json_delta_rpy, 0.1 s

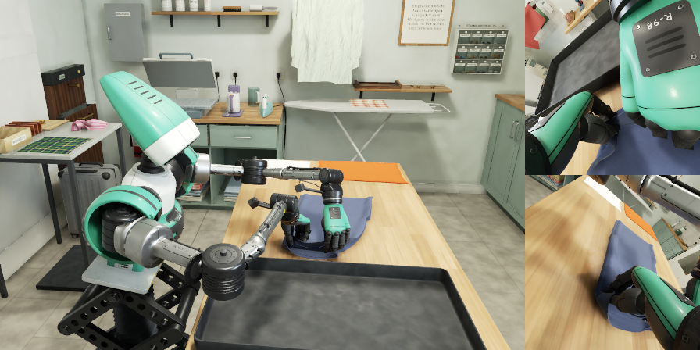R 474 73 172, 2 3 -100, 31 95 3, 0, tips 15 50 123, 22 62 126, 4 60 126, -13 55 122, -28 56 109. L 591 58 172, -2 12 -99, -17 98 12, 0, tips 17 -41 124, 24 -52 126, 5 -50 125, -13 -47 122, -28 -50 110. Base. Camera 482 -1138 879, -7 93 -37, 100 8 0

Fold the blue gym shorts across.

{"left": {"position": {"x": -0.1, "y": -2.5, "z": 1.0}, "rotation": {"roll": -0.1, "pitch": -0.4, "yaw": -0.1}, "grip": 0.18, "thumb": {"thumb_x": -1.7, "thumb_y": 24.1, "thumb_z": 5.0}, "index": {"index_x": 0.8, "index_y": -18.8, "index_z": 2.0}, "middle": {"middle_x": -0.1, "middle_y": -16.1, "middle_z": 3.0}, "ring": {"ring_x": -0.2, "ring_y": -18.5, "ring_z": 1.2}, "little": {"little_x": -0.2, "little_y": -13.3, "little_z": 0.0}}}
